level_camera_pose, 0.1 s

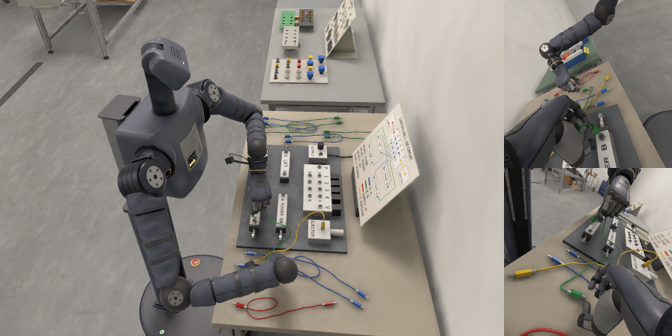R 12 1216 829, -18 98 2, 8 0 100, 12, tips 17 28 106, 18 66 108, 6 44 74, -10 41 66, -21 39 59. L -40 1144 1067, -9 99 -7, -14 5 99, 0, tips 17 -37 106, 19 -55 108, 6 -44 65, -10 -42 58, -22 -41 53. Base. Camera 1250, -3 66 75, 100 4 0
R503804457482598502508500600012t500500500i500500500m500500500r500500500l500500500 L490786517491599493486505599000t500500500i500500500m500500500r500500500l500500500 B500500500

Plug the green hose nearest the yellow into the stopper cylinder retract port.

R503805457483599502508500600012m500500499r500500499l501500500 Lt500497499i500503499
